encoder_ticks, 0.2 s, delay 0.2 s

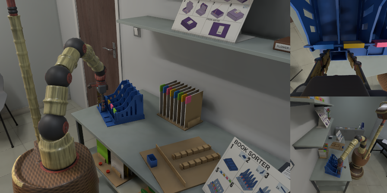R joints -54 31 28 72 3 49 55, 415 551 43, -4 2 -100, -6 -100 -2, 57. Torso joints 120. Base. Camera -27 -1064 917, 40 81 -44, 90 -44 -1
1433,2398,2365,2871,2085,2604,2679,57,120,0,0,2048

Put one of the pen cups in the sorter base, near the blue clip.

1420,2402,2369,2871,2051,2594,2715,51,119,0,0,2048
